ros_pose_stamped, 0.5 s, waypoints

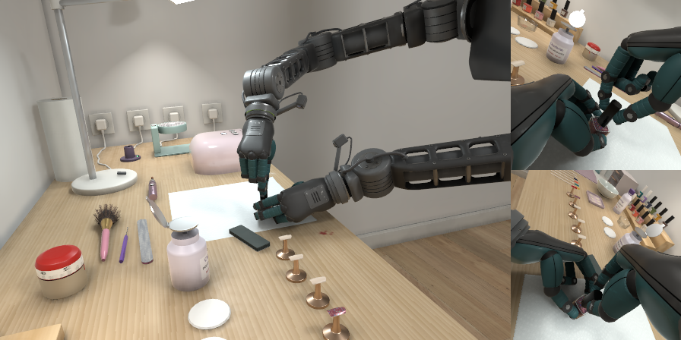R 620 -287 804, 0 -1 -100, 79 61 -1, 2, tips 13 35 124, 17 59 125, 7 44 66, -10 41 58. L 618 -284 764, 18 -87 -45, -98 -20 0, 21, tips 14 -30 124, 23 -66 125, 6 -66 125, -10 -43 55. Base. Camera 1034 249 1067, -56 -76 -31, -79 61 -5
right_pose: {position: {x: 0.6200, y: -0.2869, z: 0.8043}, orientation: {x: -0.442, y: -0.897, z: 0.004, w: 0.001}}
right_gripper: {position: 0.0016}
right_thumb: {thumb_x: 0.0130, thumb_y: 0.0350, thumb_z: 0.1238}
right_index: {index_x: 0.0171, index_y: 0.0591, index_z: 0.1250}
right_middle: {middle_x: 0.0067, middle_y: 0.0442, middle_z: 0.0661}
right_ring: {ring_x: -0.0100, ring_y: 0.0413, ring_z: 0.0583}
left_pose: {position: {x: 0.6179, y: -0.2835, z: 0.7639}, orientation: {x: 0.660, y: -0.540, z: 0.404, w: 0.332}}
left_gripper: {position: 0.0214}
left_thumb: {thumb_x: 0.0138, thumb_y: -0.0297, thumb_z: 0.1236}
left_index: {index_x: 0.0226, index_y: -0.0661, index_z: 0.1247}
left_middle: {middle_x: 0.0058, middle_y: -0.0663, middle_z: 0.1251}
left_ring: {ring_x: -0.0101, ring_y: -0.0433, ring_z: 0.0552}
base: {forward: 0.0000, left: 0.0000, turn_left: 0.000}

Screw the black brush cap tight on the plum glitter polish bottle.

right_pose: {position: {x: 0.6199, y: -0.2866, z: 0.8052}, orientation: {x: -0.767, y: -0.642, z: 0.001, w: -0.001}}
right_gripper: {position: 0.0000}
right_thumb: {thumb_x: 0.0193, thumb_y: 0.0548, thumb_z: 0.1159}
right_index: {index_x: 0.0191, index_y: 0.0403, index_z: 0.1170}
right_middle: {middle_x: 0.0068, middle_y: 0.0452, middle_z: 0.0632}
right_ring: {ring_x: -0.0100, ring_y: 0.0423, ring_z: 0.0563}
left_pose: {position: {x: 0.6175, y: -0.2835, z: 0.7624}, orientation: {x: 0.658, y: -0.543, z: 0.401, w: 0.333}}
left_gripper: {position: 0.0067}
left_thumb: {thumb_x: 0.0166, thumb_y: -0.0618, thumb_z: 0.1097}
left_index: {index_x: 0.0216, index_y: -0.0476, index_z: 0.1180}
left_middle: {middle_x: 0.0055, middle_y: -0.0501, middle_z: 0.1181}
left_ring: {ring_x: -0.0101, ring_y: -0.0423, ring_z: 0.0561}
base: {forward: -0.0002, left: -0.0007, turn_left: 0.000}
